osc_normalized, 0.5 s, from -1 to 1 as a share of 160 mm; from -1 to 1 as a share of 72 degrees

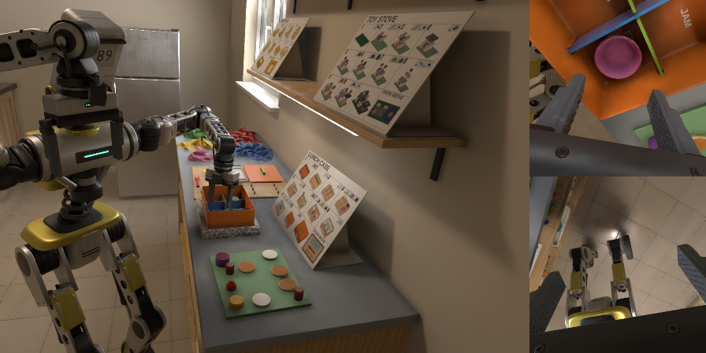R 421 -198 453, 0 0 -100, 0 -100 0, 110. L 269 352 117, 3 -14 -99, 99 16 0, 61. Base. Camera 1041 -544 697, -51 78 -37, 82 57 7

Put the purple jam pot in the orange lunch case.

[0.000, 0.000, 0.000, 0.000, 0.000, 0.000, -1.00, 0.408, -0.422, 0.008, 0.052, -0.005, -0.418, -0.06, 0.000, 0.000, 0.000]
